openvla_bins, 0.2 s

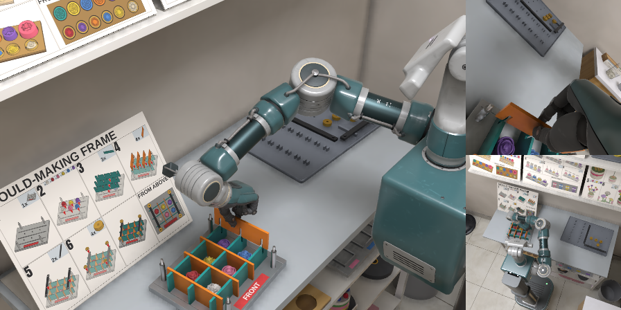R 5 145 1328, 9 78 62, 62 -53 57, 0, tips 15 40 125, 16 56 125, 7 45 64, -10 42 58, -22 41 53. Base. Camera 1034, -1 -79 -61

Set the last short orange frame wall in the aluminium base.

128 134 132 128 128 128 0 128 128 128 128 128 128 128 128 128 128 128 128 128 128 128 128 128 128
